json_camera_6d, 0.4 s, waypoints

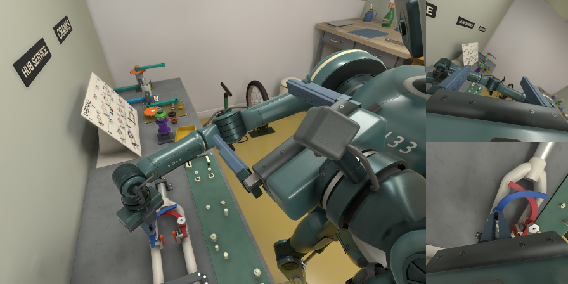R -184 247 659, 4 77 64, 64 -51 57, 8. L 58 -32 288, -43 -50 75, 80 -60 6, 110. Base. Camera 1518, -5 -77 -63
{"right": {"position": [-0.184, 0.247, 0.659], "rotation": [-0.767, -0.385, 0.514, 0.640, -0.514, 0.571], "gripper": 0.008}, "left": {"position": [0.058, -0.032, 0.288], "rotation": [-0.423, -0.627, -0.655, 0.799, -0.599, 0.057], "gripper": 0.110}, "base": [0.000, 0.000, 0.000]}

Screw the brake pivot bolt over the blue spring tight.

{"right": {"position": [-0.182, 0.246, 0.660], "rotation": [-0.068, -0.637, 0.768, 0.997, -0.077, 0.024], "gripper": 0.000}, "left": {"position": [0.059, -0.033, 0.288], "rotation": [-0.422, -0.627, -0.655, 0.799, -0.598, 0.057], "gripper": 0.110}, "base": [0.000, 0.000, -0.001]}
